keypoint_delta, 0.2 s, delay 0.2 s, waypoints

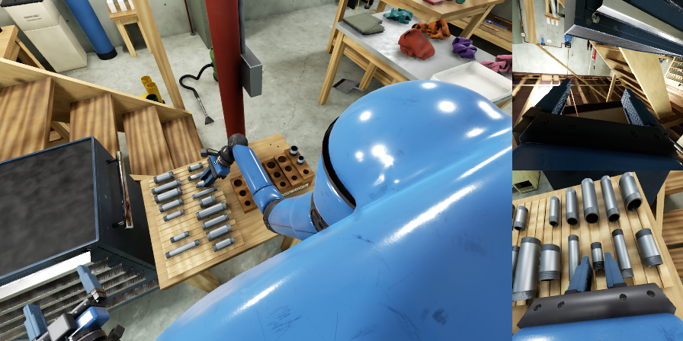R -210 763 453, -64 71 -30, -42 0 91, 27. L -427 532 40, -73 5 68, -68 0 -73, 94. Base. Head -42 56. Camera 1611, 0 83 55, 100 0 0

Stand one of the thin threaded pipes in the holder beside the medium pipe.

R499495500496502513508502487 L500500500500501500500500500 B500499500
